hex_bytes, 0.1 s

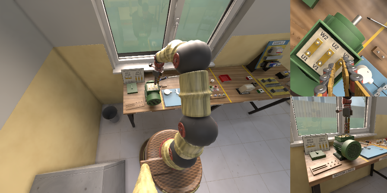R 108 729 596, 0 100 -1, 61 1 79, 14. Camera 950, 0 86 51, 100 0 0

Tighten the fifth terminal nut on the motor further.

7ED7E37F78068085E4E5A
